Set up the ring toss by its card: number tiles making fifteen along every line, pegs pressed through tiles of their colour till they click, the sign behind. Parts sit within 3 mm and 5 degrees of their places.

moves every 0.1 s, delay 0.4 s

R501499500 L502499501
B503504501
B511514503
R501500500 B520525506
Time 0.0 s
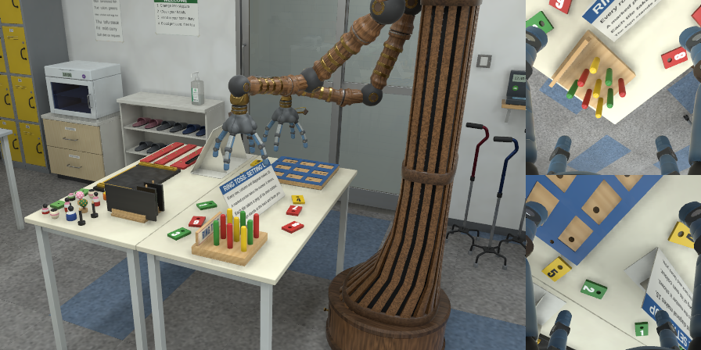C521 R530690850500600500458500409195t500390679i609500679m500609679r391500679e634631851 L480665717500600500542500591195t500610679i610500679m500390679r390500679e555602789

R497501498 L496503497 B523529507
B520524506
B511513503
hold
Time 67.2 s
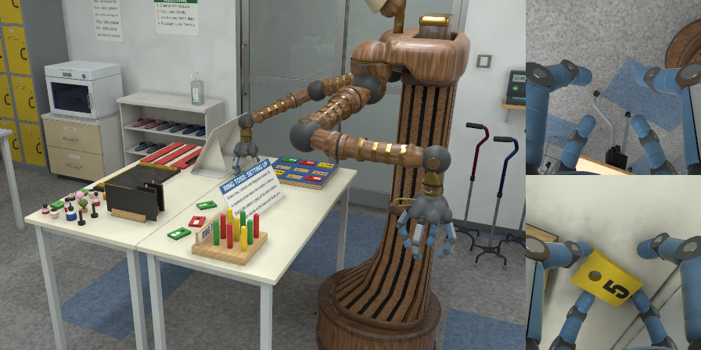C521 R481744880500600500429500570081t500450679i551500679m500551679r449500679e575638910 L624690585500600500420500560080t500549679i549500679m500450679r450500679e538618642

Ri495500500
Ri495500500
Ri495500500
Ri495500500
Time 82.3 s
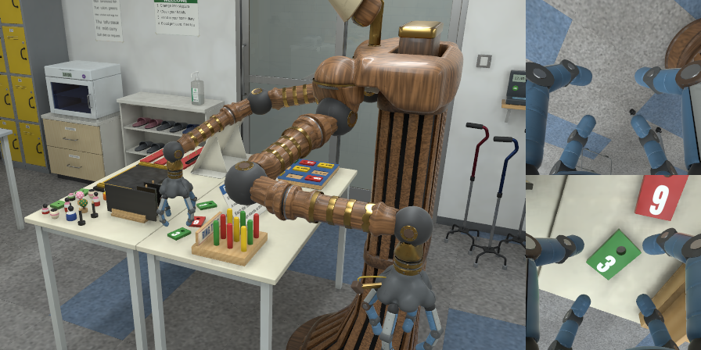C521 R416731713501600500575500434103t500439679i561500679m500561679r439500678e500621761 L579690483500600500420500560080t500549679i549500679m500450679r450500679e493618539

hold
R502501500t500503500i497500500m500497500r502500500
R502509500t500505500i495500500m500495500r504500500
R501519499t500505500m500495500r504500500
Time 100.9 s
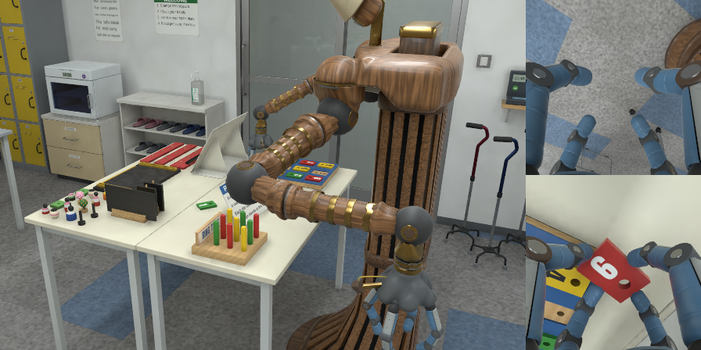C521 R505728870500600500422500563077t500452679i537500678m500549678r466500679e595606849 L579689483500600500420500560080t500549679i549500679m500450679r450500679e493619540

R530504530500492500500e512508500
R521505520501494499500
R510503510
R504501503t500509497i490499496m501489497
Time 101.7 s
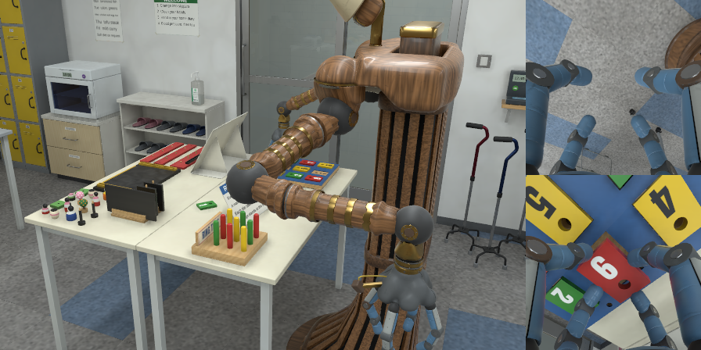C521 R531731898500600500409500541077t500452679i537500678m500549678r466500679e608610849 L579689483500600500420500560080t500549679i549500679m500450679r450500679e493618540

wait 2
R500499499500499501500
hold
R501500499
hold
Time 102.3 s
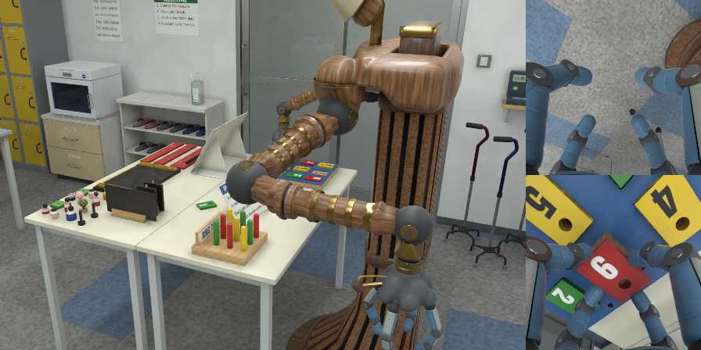C521 R531731898501600500409501541077t500452679i537500678m501549678r467500679e608610849 L579689483500600500420500560080t500549679i549500679m500450679r450500679e493618540

hold
R502504501500501500500
R502509501
R502510501
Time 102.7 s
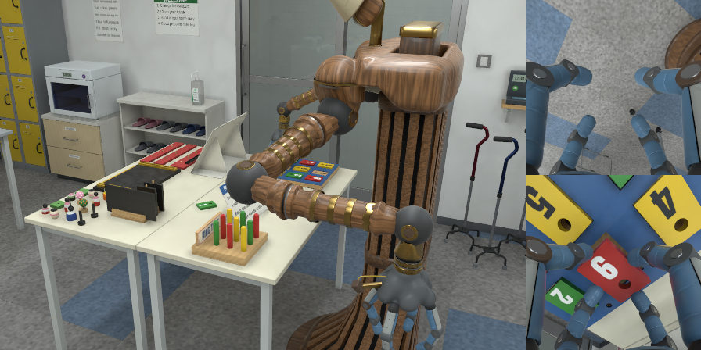C521 R531731897500600500408500540077t500452679i537500678m501549678r467500679e609610849 L579689483500600500420500560080t500549679i549500679m500450679r450500679e493618540

R502508501
R501506500
R501504500
R501502500
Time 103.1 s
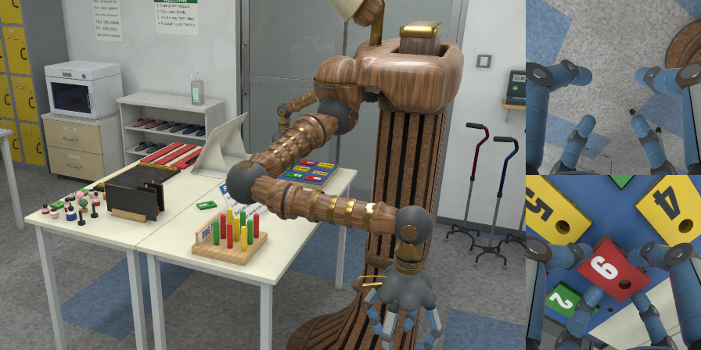C521 R531734898500600500409500541077t500452679i537500678m501549678r467500679e608613849 L579689483500600500420500560080t500549679i549500679m500450679r450500679e493618540

hold
hold
hold
R500500500t500504499i494500498m500495499r505500498
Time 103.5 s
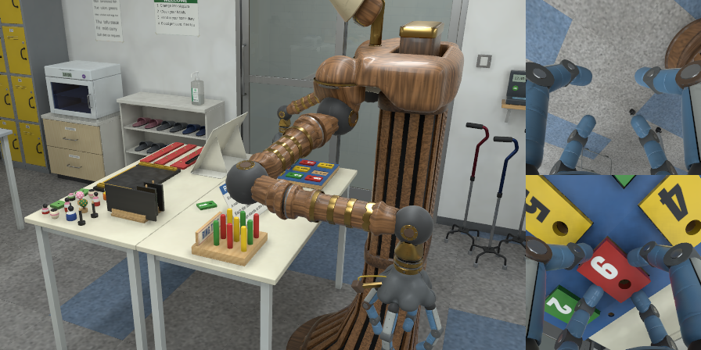C521 R531737898500600500409500541077t500452679i537500678m501549678r467500679e608615849 L579689483500600500420500560080t500549679i549500679m500450679r450500679e493618540

R500501500t500501500i499500500m500499500r501500500
Rt500499500i501500500m500501500r499500500
Rt500498500i502500500m500501500r498500500
R501499499t500498500i502500500m500502500r498500500
R501497499t500497500i503500500m500503500r497500500
R501490500t500492500i513500500m500508500r487500500
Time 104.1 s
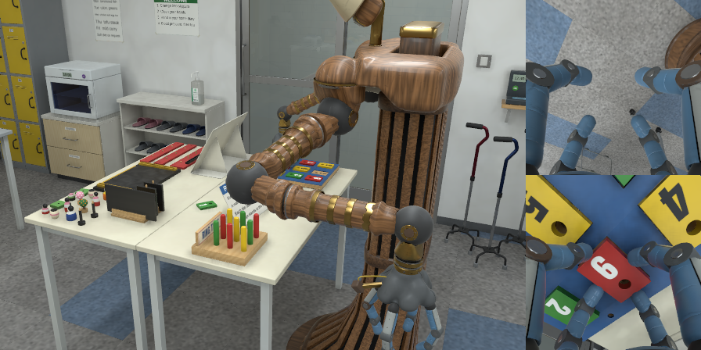C521 R531737898500600500409500541079t500451679i538500679m501550679r466500679e607615849 L579689483500600500420500560080t500549679i549500679m500450679r450500679e493618540

R500485499t500487500i519500500m499513500r477500500e500489502
R495486496500501500500t500490500i517500500r478500500e495489502
R489490492500502500500t500496500m500506500
R477494483500504500500t500501500m500501500
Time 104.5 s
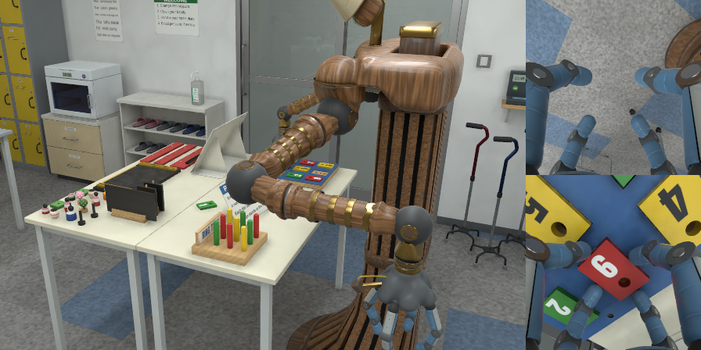C521 R531736898500600500409500541085t500448679i542500679m501553679r463500679e608614849 L579689483500600500420500560080t500549679i549500679m500450679r450500679e493618540

R467498475500505500500m500497500
R459500468499506500500i501500500e470498498
R455500463499508500500m500498500e465498497
R454499460500508500500e464500496
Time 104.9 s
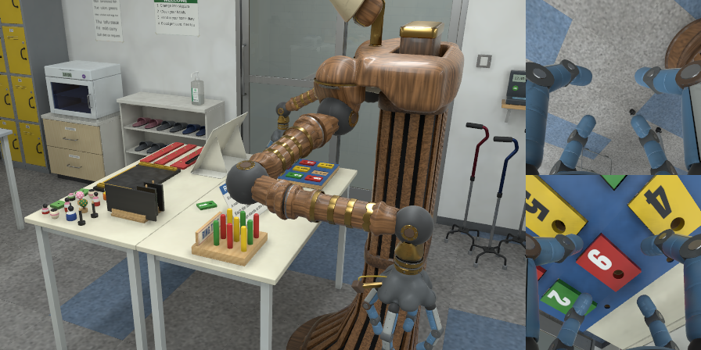C521 R527731895500600501410500543107t500437679i560500679m500564679r440500679e605610849 L579689483500600500420500560080t500549679i549500679m500450679r450500679e493618540

R456499460500507500500e466500494
R457499459500507500500e465502493
R458499458500508501500e465502492
R459499457500508501500e465502491
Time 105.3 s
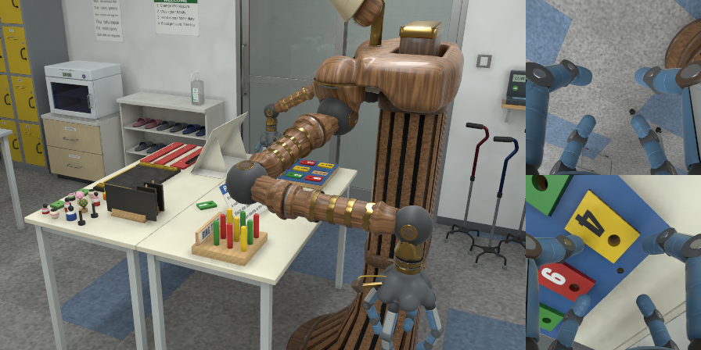C521 R511731883500600500414500551104t500438679i561500679m500561679r439500679e595609849 L579689483500600500420501560080t500549679i549500679m500450679r450500679e493618540

R461498457500507500500e465502489
R462500455500507500500e466504487
R463499454500507501500e466503486
R465500453499507501500e464501484
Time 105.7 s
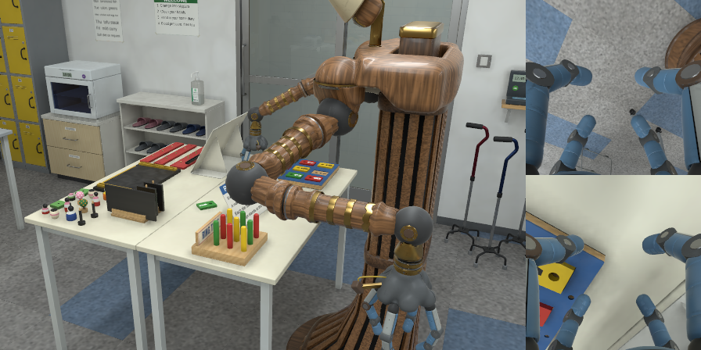C521 R489731863500600500422500563103t500438679i561500679m500561679r439500679e576609845 L579689483500600500420500560080t500549679i549500679m500450679r450500679e493619540

R466500452499508500500e464501482
R467499452500508500500e465504481
R469500451500507501500e468505481
R470499450500507501500e468504479
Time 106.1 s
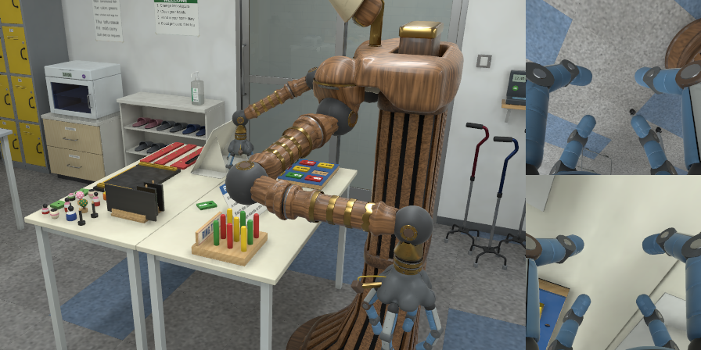C521 R471731842500600500430500571103t500438679i561500679m500561679r439500679e561610839 L579690483500600500420500560080t500549679i549500679m500450679r450500679e493618540

R471499448500507500500e465504475
R472499447500507500500e465504473
R473500447500507501500e469504473
R476501449500507501500e472506473
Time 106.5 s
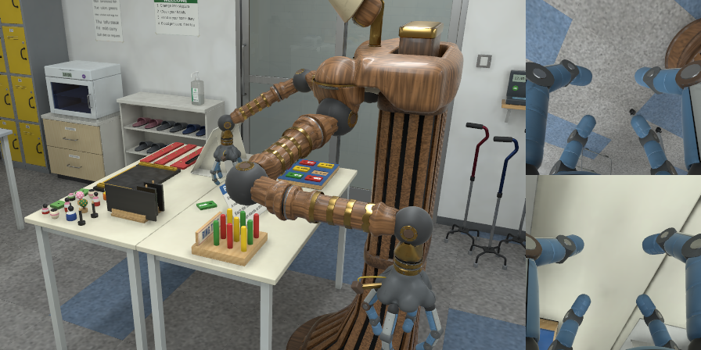C521 R456731821500600500439500579103t500438679i561500679m500561679r439500679e546611831 L579690483500600500420500560080t500549679i549500679m500450679r450500679e493618540

R480502454500507501500e473507473
R486504464500505500500e479508477
R491504475499503501500e485507484
R496503488
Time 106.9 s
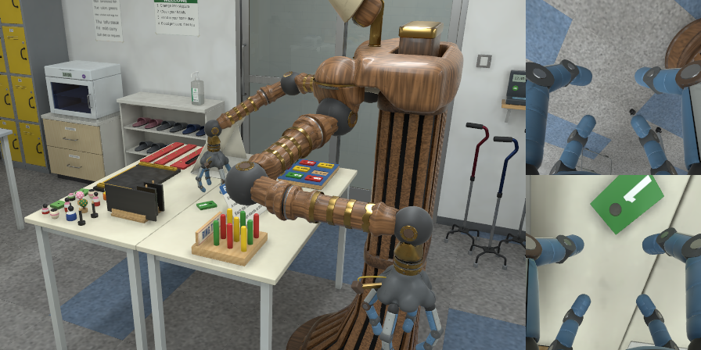C521 R443731797500600500448500585103t500438679i561500679m500561679r439500679e532613819 L579690483500600500420500560080t500549679i549500679m500450679r450500679e493618540

R499501497500500501500
hold
hold
hold
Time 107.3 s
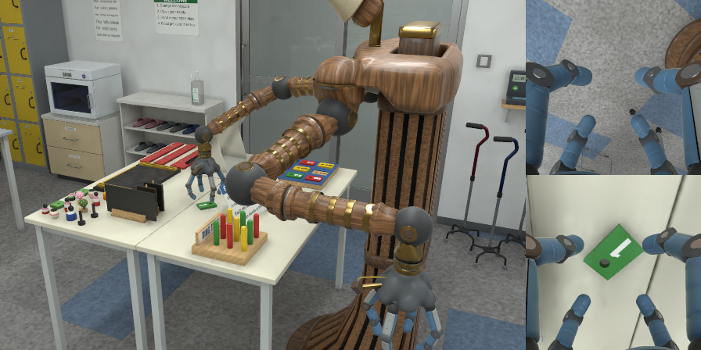C521 R437733783500600500454500589103t500438679i561500679m500561679r439500679e525615812 L579690483500600500420500560080t500549679i549500679m500450679r450500679e493618540

hold
hold
R502499501
hold
R502499501
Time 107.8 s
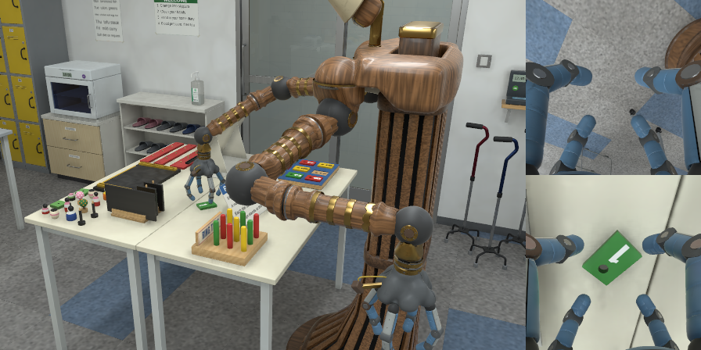C521 R437733783500600500454500589103t500438679i561500679m500561679r439500679e525615812 L579690483500600500420500560080t500549679i549500679m500450679r450500679e493618539

hold
hold
hold
R502510500t500505500i495500500m500495500r505500500
R502520500
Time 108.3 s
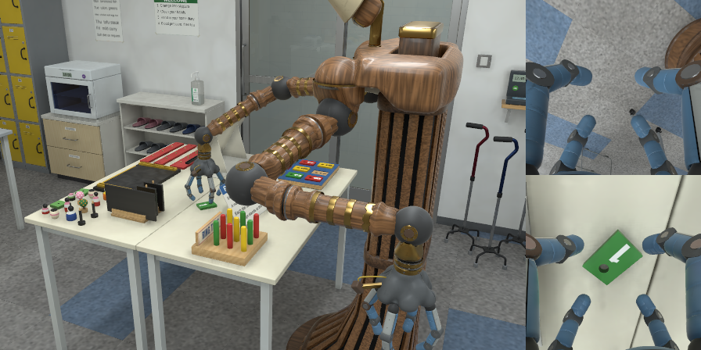C521 R437733783500600500454500589103t500438679i561500679m500561679r439500679e526615812 L579690483500600500420500560080t500549679i549500679m500450679r450500679e493618539

R502522500t500505500i495500500m500495500r505500500
R502518500t500506500i495500500m500495500r505500500
R502511500t500506500i495500500m500495500r505500500
R502506500t500506500i495500500m500495500r505500500
Rt500506500i495500500m500495500r505500500
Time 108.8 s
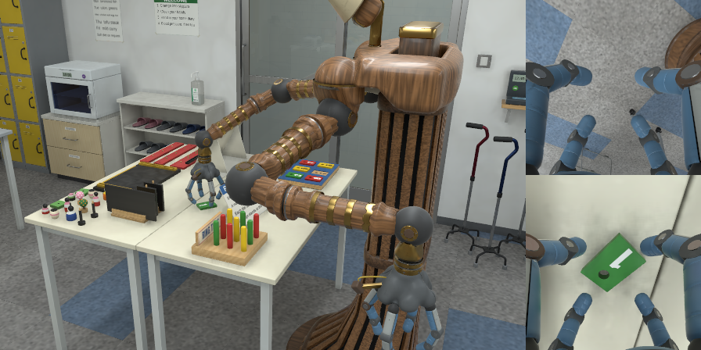C521 R437739783500600500454500589095t500443679i557500679m500557679r443500679e525618811 L579690483500600500420500560080t500549679i549500679m500450679r450500679e493618539

Rt500506500i495500500m500495500r505500500
Rt500506500i495500500m500495500r505500500
Rt500506500i500501500m500495500r501500500
Rt500506500i501500500m500495500
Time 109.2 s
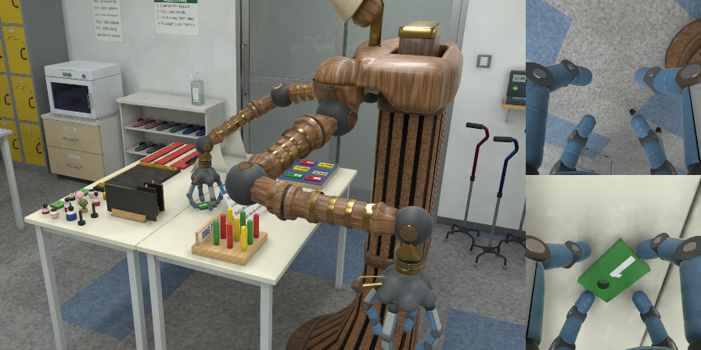C521 R437744783500600500454500589080t500451679i551500679m500551679r449500679e525623810 L579690483500600500420500560080t500549679i549500679m500450679r450500679e493618539

Rt500506499m500495500r500500499
Rt500505499m500495500
Rt500505500i499500500m500495500
Rm500495500
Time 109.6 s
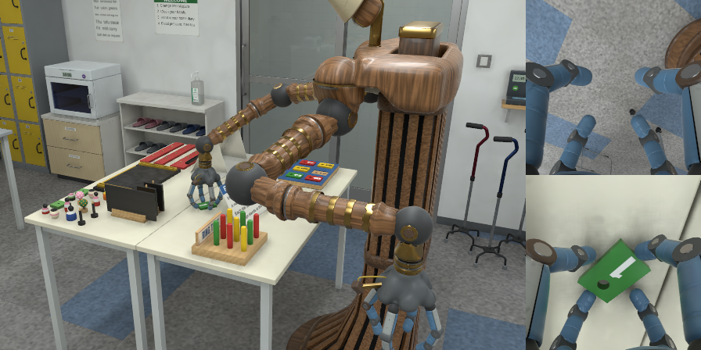C521 R437744783500600500454500589066t500459679i550500679m500545679r450500679e525623810 L579690483500600500420500560080t500549679i549500679m500450679r450500679e493618540

Rt500504500m500495500
Rt500499500m500499500
Rt500503498i494500498m500496498r504500499
Rt500506498i489500497m500492497r509500498
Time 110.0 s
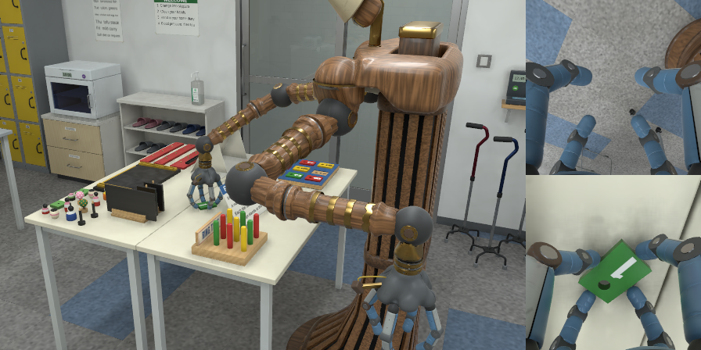C521 R437744783500600500454500589054t500465679i550500679m500539679r450500679e525623810 L579690483500600500420500560080t500549679i549500679m500450679r450500679e493618539

Rt500509497i487500496m500489496r512500497
Rm500489496
R501498501e497498497
R504492507500498500500t500507497e501493503
R508483515500495500500e506488511
R515472528499490500500e517481523
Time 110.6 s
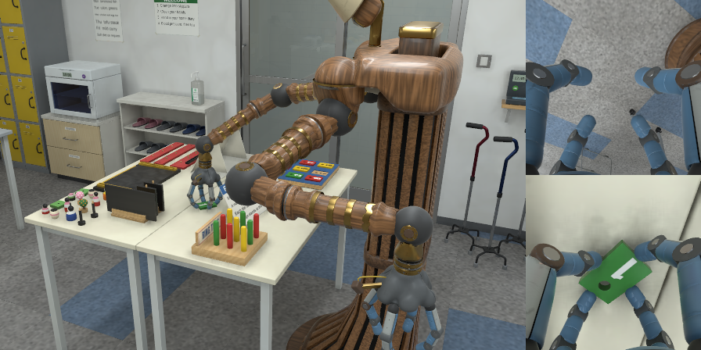C521 R437744783500600500454500589051t500467678i548500679m500538678r451500678e525623810 L579690483500600500420500560080t500549679i549500679m500450679r450500679e493618539

R522465539499485500500e525477531
R529471549500481500500e531480533
R533482553500479499500e535487531
R535491553499478499500e536492528
